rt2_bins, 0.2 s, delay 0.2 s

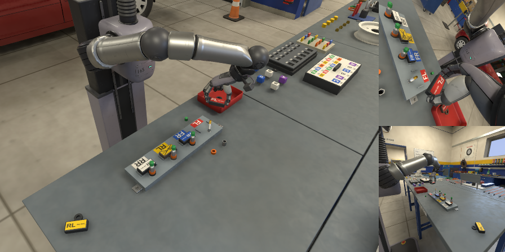R 439 61 982, 0 0 -100, -90 -44 0, 52, tips 12 6 105, 20 70 105, 6 70 105, -9 36 47. Base. Camera 852 -548 1524, -49 55 -68, 72 69 4

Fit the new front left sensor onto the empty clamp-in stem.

0 125 122 126 128 127 49 139 128 128 128 128 128 128 128 128 128 128 128 128 128 128 128
